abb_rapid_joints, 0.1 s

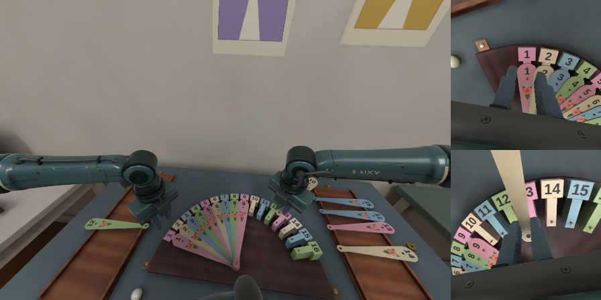R joints 99 37 -110 112 -95 74 -59, 432 -139 109, 11 -3 -99, -72 -70 -6, 14. L joints 94 61 -104 128 85 -80 129, 348 224 108, 0 0 -100, 88 -48 0, 25. Torso joints 388. Base. Camera 117 10 534, 82 10 -56, 11 -99 0
T_ROB_R: MoveAbsJ [99.5,37.2,-110.3,111.9,-95.3,73.8,-59.0], vmax, fine, tool0;
T_ROB_R: g_MoveTo 13.6;
T_ROB_L: MoveAbsJ [93.8,60.5,-104.3,128.2,84.7,-80.4,129.0], vmax, fine, tool0;
T_ROB_L: g_MoveTo 24.6;
Set_torso [387.7];
Set_base [0.0,0.0,0.0];

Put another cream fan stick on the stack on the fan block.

T_ROB_R: MoveAbsJ [99.9,30.8,-110.1,118.4,-97.4,74.5,-55.8], vmax, fine, tool0;
T_ROB_R: g_MoveTo 0.0;
T_ROB_L: MoveAbsJ [93.5,67.7,-104.0,125.9,84.8,-80.6,132.1], vmax, fine, tool0;
Set_base [-0.1,0.0,0.0];
